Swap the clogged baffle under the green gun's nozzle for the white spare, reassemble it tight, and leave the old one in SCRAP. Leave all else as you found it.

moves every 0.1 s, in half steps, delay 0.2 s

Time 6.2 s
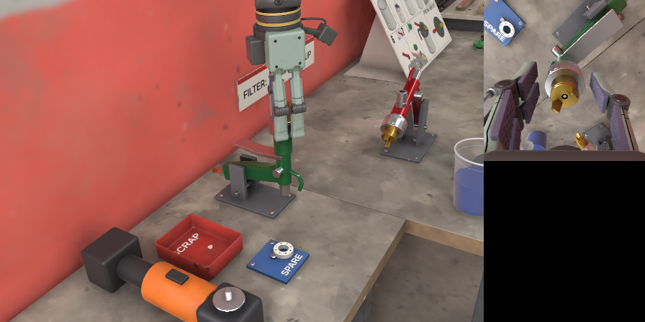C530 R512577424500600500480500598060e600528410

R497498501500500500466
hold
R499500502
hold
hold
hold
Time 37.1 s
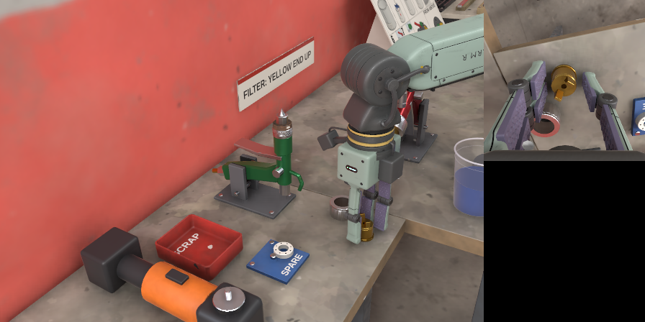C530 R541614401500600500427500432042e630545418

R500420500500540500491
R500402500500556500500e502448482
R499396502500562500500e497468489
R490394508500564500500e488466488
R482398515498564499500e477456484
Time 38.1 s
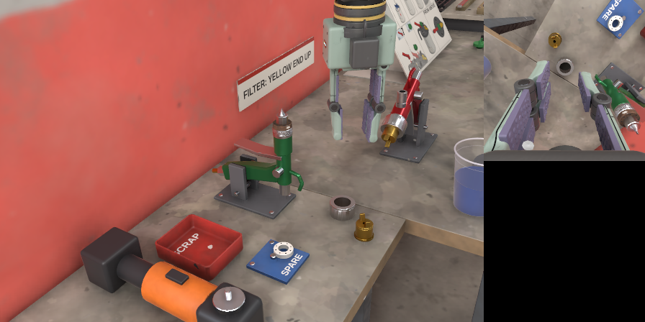C530 R533569408500600500401500514033e619526411

R424484559503566499500e412512495
R434502551502566501500
R451516538502564501500
R472534523502564501500
R487548511503562499500
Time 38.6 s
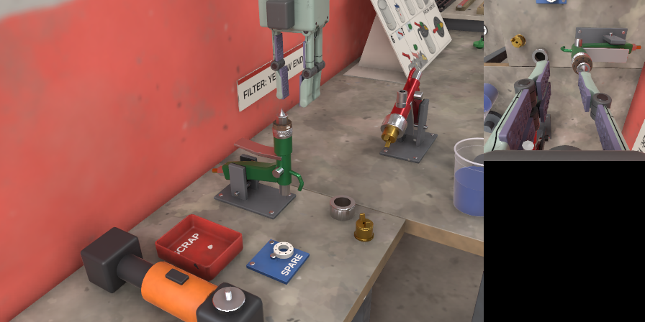C530 R514564422500600499425501566033e600526409

R497548505502550501500
R499534502502536501500
R500518500500520500500
hold
hold
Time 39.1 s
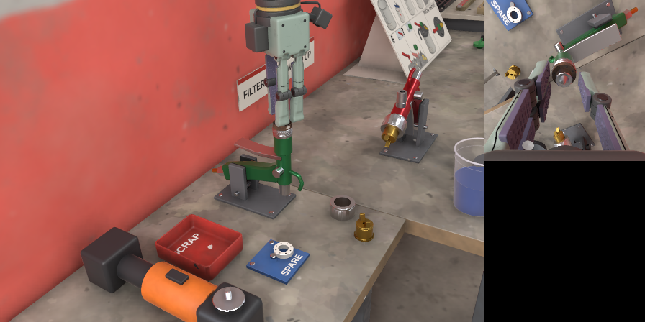C530 R512573424500600500461500592033e600527410

hold
R500500500500500500467
hold
hold
hold
hold
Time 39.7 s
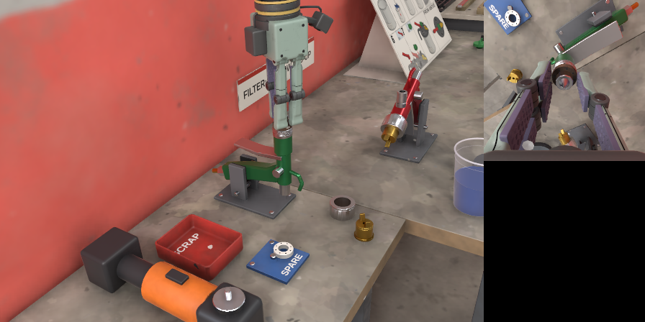C530 R512573424500600500462500593019e599527410

hold
hold
hold
hold
hold
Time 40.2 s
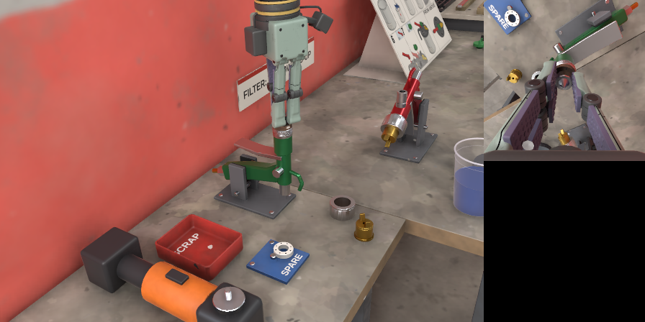C530 R512573424500600500462500593017e600527410

hold
hold
R500500500500454500500
R500500500500410500500
R500500500500390500500
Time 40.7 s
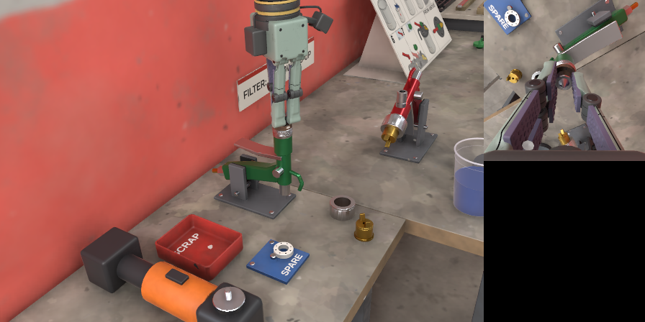C530 R512573424500600500452500588017e599528410

R500500500500388500500
R500500500500392500500
R500500500500388500500
R500500500500390500500
R500500500500392500500
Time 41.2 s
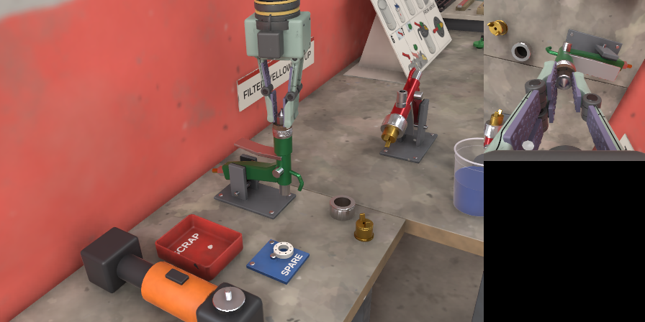C530 R512573424500600500400500506017e599533412

R500500500500390500500
R500500500500388500500e496524507
R500500500500388500500
R502500501500390500500
R500500500500388500500e502500501
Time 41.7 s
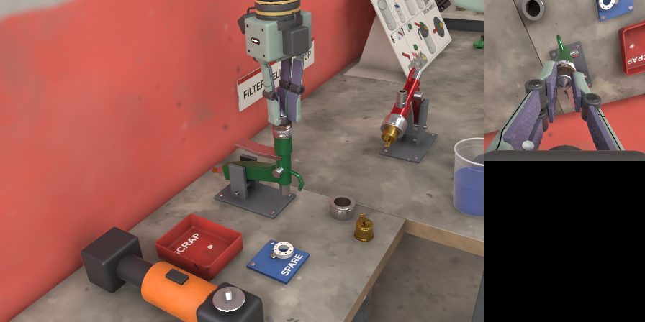C530 R512573424500600500432500427017e598538414

R500500500500390500500e504490498
R500500500500392500500
R500500500500392500500
R500500500500388500500
R500500500500388500500e504492498
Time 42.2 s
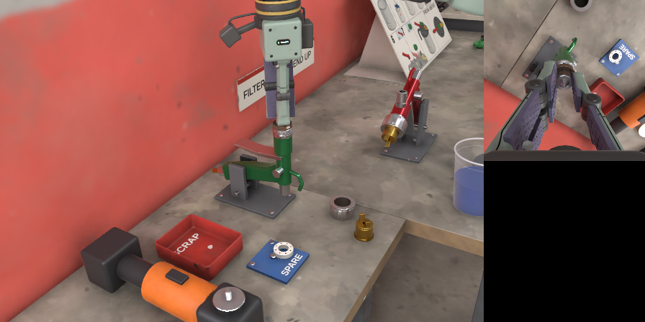C530 R512573424500600500525500403017e598539414

R500500500500390500500
R500500500500390500500
R500500500500390500500
R500500500500390500500e504492498
R500500500500388500500
